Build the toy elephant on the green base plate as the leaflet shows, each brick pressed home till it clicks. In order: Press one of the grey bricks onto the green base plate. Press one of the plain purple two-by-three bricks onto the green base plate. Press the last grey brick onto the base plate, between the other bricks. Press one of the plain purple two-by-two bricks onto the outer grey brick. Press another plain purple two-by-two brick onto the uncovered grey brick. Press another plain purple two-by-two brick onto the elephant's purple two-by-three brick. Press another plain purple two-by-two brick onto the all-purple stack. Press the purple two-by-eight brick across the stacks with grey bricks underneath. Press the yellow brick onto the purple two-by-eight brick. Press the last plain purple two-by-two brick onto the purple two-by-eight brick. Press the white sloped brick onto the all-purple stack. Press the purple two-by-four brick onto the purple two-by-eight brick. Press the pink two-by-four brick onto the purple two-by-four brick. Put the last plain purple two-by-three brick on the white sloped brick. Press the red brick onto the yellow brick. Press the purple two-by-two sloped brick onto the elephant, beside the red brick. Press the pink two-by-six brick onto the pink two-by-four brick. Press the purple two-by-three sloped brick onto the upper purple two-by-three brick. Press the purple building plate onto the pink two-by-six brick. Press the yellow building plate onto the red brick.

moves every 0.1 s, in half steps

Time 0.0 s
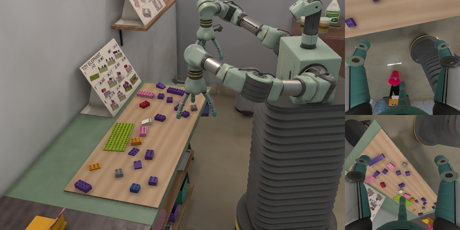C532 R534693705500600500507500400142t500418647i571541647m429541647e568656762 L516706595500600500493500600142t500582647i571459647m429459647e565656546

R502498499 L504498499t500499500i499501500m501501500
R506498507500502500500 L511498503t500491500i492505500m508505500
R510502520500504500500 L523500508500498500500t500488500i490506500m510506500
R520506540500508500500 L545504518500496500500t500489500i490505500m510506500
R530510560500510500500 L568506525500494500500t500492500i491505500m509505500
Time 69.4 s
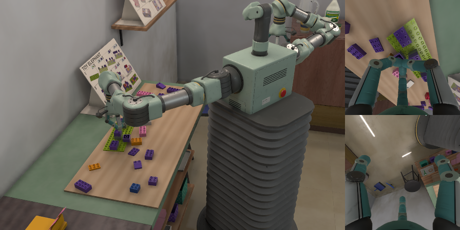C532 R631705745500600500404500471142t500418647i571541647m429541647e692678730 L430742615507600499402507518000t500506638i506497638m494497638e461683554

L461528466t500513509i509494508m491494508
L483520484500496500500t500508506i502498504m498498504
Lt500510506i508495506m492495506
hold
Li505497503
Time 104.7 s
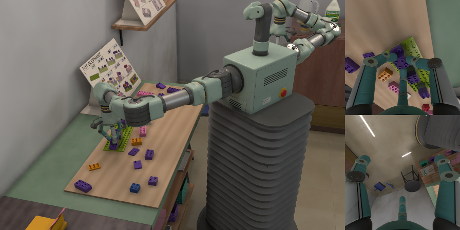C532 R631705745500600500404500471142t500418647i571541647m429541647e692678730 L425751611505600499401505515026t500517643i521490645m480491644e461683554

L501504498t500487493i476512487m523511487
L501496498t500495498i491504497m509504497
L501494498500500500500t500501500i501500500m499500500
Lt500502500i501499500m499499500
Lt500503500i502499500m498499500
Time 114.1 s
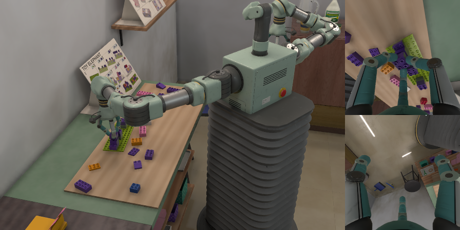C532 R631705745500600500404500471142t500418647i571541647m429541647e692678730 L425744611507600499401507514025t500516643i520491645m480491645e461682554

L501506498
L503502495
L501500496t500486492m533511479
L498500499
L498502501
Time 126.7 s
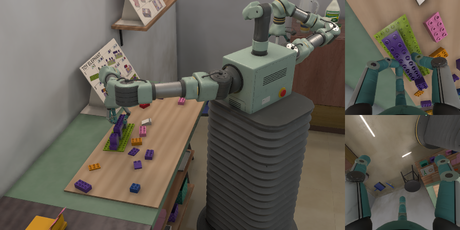C532 R631705745500600500404500471142t500418647i571541647m429541647e692678730 L428746639507600497599493487022t500529646i507487640m494487640e451676576

L500500500
L498502499
L499504498
L501508498
L501520498i493520491m508521490
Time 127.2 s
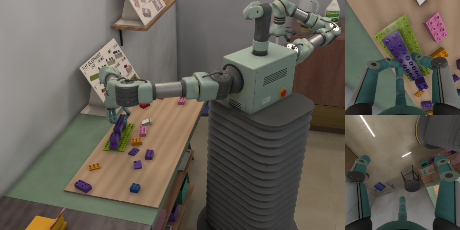C532 R631705745500600500404500471142t500418647i571541647m429541647e692678730 L428746639507600498599493487022t500529646i507488640m494488640e451676577

L501530498
L501530498
L501526498i487516489m513516488
L501526498
hold
hold
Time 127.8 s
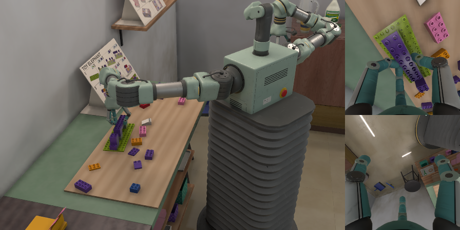C532 R632705745500600500404500471142t500418647i571541647m429541647e692677730 L428747639507600498599493487022t500528646i506487640m494487640e451676577

hold
L499512496t500485495i493508495m507508495
L499498496t500501500i499500500m501500500
L499496498t500502500i501500500m499500500
L499498498t500503500i502499500m498499500
Lt500502500i503498500m497498500
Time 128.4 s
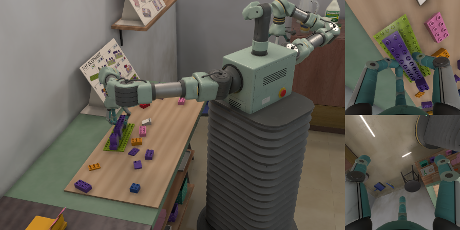C532 R631705745500600500404500471142t500418647i571541647m429541647e692678730 L427747639508600497599492487027t500532646i508486640m492486640e451676577

Lt500504500i511496503m489496503
Lt500505500i515497505m485497505
L501498498500500500500t500504500i516498505m484498505
L501498498t500499501i512499504m488499504
L501490498i508500502m492500502
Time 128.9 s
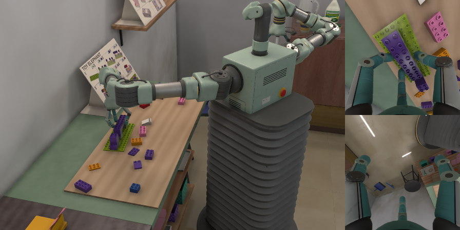C532 R631705745500600500404500471142t500418647i571541647m429541647e692678730 L428747639507600497599492487049t500536647i525483646m474483646e451676577

L502476499t500497500i505500501
L505458496
L512438490501498502500
L533440471501492504500
L562458448502484506500
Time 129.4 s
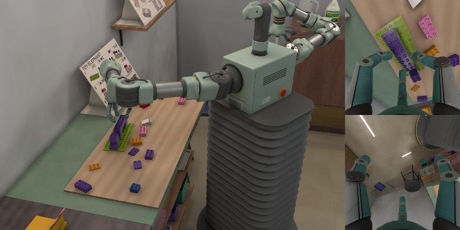C532 R631705745500600500404500471142t500418647i571541647m429541647e692678730 L431737636506600498599494489050t500534646i529483646m472483646e452674573

L587488428502478506500t500498500i498501500m502501500
L597510419502476508500t500495499i493504499m507504499
L592528424502476506500t500499500i498501500m502501500
L579538435502480506500i502499501m498499501
L557542454501486504500t500503501m496498501
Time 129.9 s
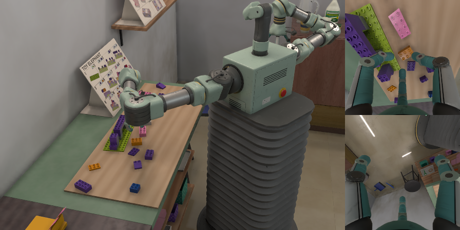C532 R631705745500600500404500472142t500418647i571541647m429541647e692678730 L450741620500600500600500506046t500532646i527484646m474485646e462681553

L537540470501492502500
L520534484500494500500
L510526493
L503514497
L501506498
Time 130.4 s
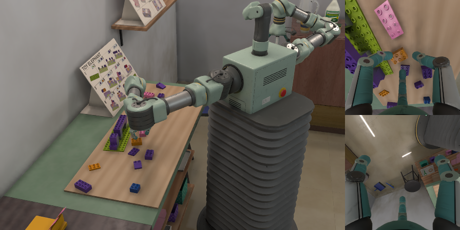C532 R631705745500600500404500471142t500418647i571541647m429541647e692678730 L453748618500600500600500510050t500533647i529483647m472484647e465683548

hold
hold
hold
L499514498
L499530498500498500500
L499542498
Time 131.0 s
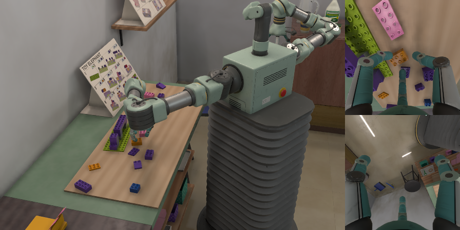C532 R631705745500600500404500471142t500418647i571541647m429541647e692678730 L453751617500600500599500510050t500533647i529483647m472484647e465683548

L501538498
L501526498
L501512498
hold
L502500499
Lt500495500i496502500m504502500
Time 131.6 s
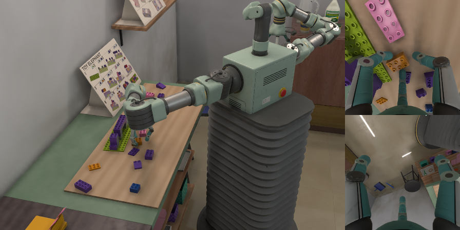C532 R631705745500600500404500471142t500418647i571541647m429541647e692678730 L453756617500600500599500511050t500533647i529483647m472484647e464683549

Lt500488500i489506500m511506500
Lt500488500i489506500
Lt500488500i489506500m510506500
Lt500498498i495503497m504502497
Lt500496497i489506494m511506494
